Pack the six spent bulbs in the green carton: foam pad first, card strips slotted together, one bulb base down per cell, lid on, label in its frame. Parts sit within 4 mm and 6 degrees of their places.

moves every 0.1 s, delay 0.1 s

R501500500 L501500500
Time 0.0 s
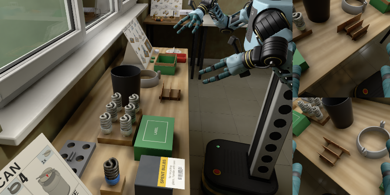C530 R552575564434555448452523585112t519434631i519566631m481566631r481434631e635587636 L564584446448555565575493566112t519566631i519434631m481434631r481566631e650600431

L500500501500501500500
L494501503500505501500
L485502507499512503500e476504487
L473505512497520506500e458506480
L462507518493528507500e440503473
L454510522488535507500e426495468
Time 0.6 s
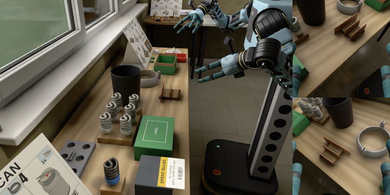C530 R552575564434554448452523585112t519434631i519566631m481566631r481434631e635587636 L560585448454554571582496557112t519566631i519434631m481434631r481566631e644601427

L450511524483539507500e417483465
L450513520477541505500e414470466
L453513509471539504500e418457470
L458512494467534502500e428447475
L465508479466527500500e443443480
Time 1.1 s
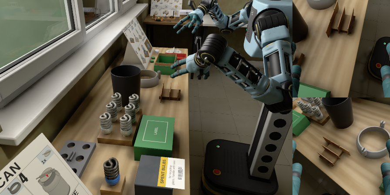C530 R552575564434555448452523585112t519434631i519566631m481566631r481434631e635587636 L539592456494573568599510498112t519566631i519434631m481434631r481566631e605589412

L472503467468519499500e458444484
L480498462472513499500e472451488
L487496467479507499500e483463492
L494496478487503499500
L498497488493501500500
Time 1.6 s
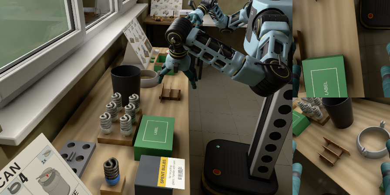C530 R552575564434555448452523585112t519434631i519566631m481566631r481434631e635587636 L529593443509593536596501472112t519566631i519434631m481434631r481566631e593570407

hold
hold
hold
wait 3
L503499502
hold
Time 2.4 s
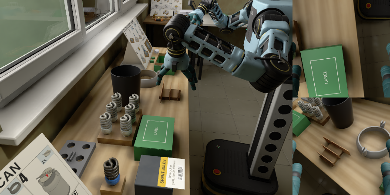C530 R552575564434555448452523585112t519434631i519566631m481566631r481434631e635587636 L529593441509594532596500471112t519566631i519434631m481434631r481566631e593569406

hold
hold
hold
R508502509500498502500
R516505519500496505500
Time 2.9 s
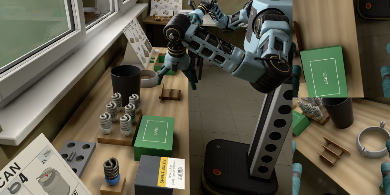C530 R552575564435554447451523584112t519434631i519566631m481566631r481434631e636587636 L529593441510594532596500471112t519566631i519434631m481434631r481566631e593570406

R526510531500494508500
R533512538500493510500e580481514 L502498501
R536513540500491511500e581497498
R536514541501491512500e573518477
R537516544501491512500e564534460
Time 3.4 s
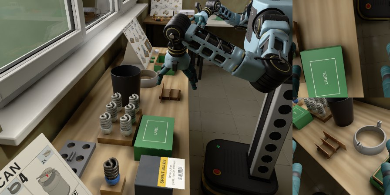C530 R563579577434546441441517579112t519434631i519566631m481566631r481434631e659583641 L529593441509594532596500471112t519566631i519434631m481434631r481566631e593570407

R539517548501491512500
R541518550501491512500
R541518549501491512500
R536515543500491511500
R529512534500493509500
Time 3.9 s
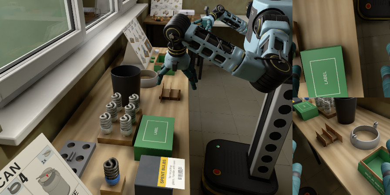C530 R580586598435534432429504570112t519434631i519566631m481566631r481434631e684598620 L529593441509594532596500471112t519566631i519434631m481434631r481566631e593569406

R519508522500495506500
R511505511
hold
hold
hold
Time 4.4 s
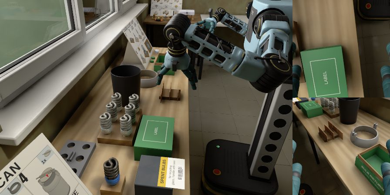C530 R585588603436530429426500567112t519434631i519566631m481566631r481434631e686600616 L529593441509594532596500471112t519566631i519434631m481434631r481566631e593569406

hold
hold
hold
R502499501
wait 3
B501501500
B506504502
B514509505
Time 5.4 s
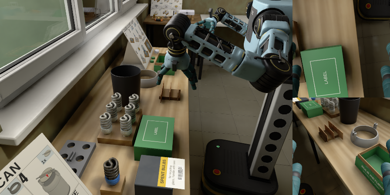C530 R585588603436530429426500567112t519434631i519566631m481566631r481434631e685600616 L529592441509594532596500471112t519566631i519434631m481434631r481566631e592569406

B524515508
B533522510
B541527513
B547531515
B551533517
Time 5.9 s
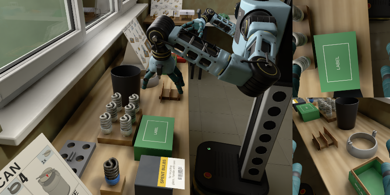C530 R559588593439530427423500564112t519434631i519566631m481566631r481434631e659600610 L510593429508594532597500475112t519566631i519434631m481434631r481566631e575569397

B554535517
B554536518
B553535517
B550533516
B546530515
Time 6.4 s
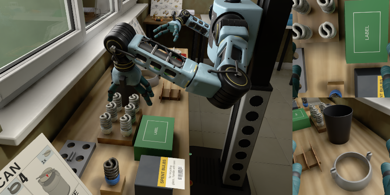C530 R524588578444531423419500559112t519434631i519566631m481566631r481434631e627600602 L485593411506594533598500481112t519566631i519434631m481434631r481566631e555569385

B539526513
B531521510
B523515507
B513508504
R503500502
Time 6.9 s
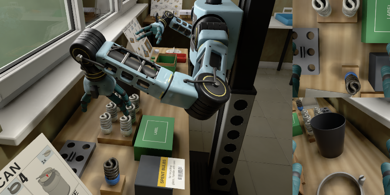C530 R501588567447531421417500556112t519434631i519566631m481566631r481434631e601600594 L469593398505594533599500485112t519566631i519434631m481434631r481566631e538570374

hold
hold
hold
hold
L490509501t500490500i500510500m500510500r500490500e499483496
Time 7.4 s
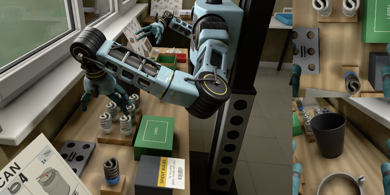C530 R502588567447531421417500556112t519434631i519566631m481566631r481434631e599600594 L470593398505594533599500485112t519566631i519434631m481434631r481566631e537569373

L481517503499500500500t500488500i500512500m500512500r500488500e494470495
L474525502t500489500i500512500m500512500r500488500
L469529501498499501500t500489500i500511500m500511500r500489500
L466531501498499502500t500489500i500511500m500511500r500489500
L459536503497500502500t500489500i500511500m500511500r500489500
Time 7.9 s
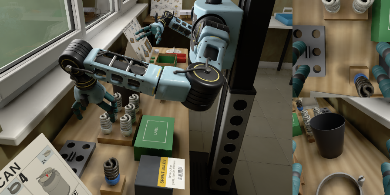C530 R502588567447531421417500556112t519434631i519566631m481566631r481434631e599600594 L461601399506595532599499485086t519551631i519448631m481448631r481552631e533563373

L454541505496500502500t500489500i500511500m500511500r500489500
L450545507496500501500t500489500i500511500m500511500r500489500
L449546507496500501500t500489500i500511500m500511500r500489500
L456540507496500501500t500488500i500511500m500511500r500489500
L466531505496500502500t500489500i500512500m500512500r500488500
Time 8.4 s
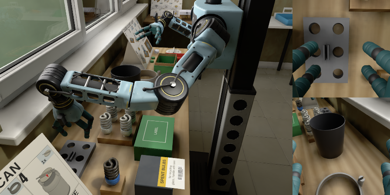C530 R501588567447531421417500556112t519434631i519566631m481566631r481434631e599600594 L441619400506596529599499485053t519533631i519464632m481464632r481536632e516575385

L479519503t500494500i500510500m500510500r500490500
Lt500496500i500506500m500506500r500494500
Lt500497499i500503499m500503499r500497499
Lt500499499i500502499m500502499r500498499
hold
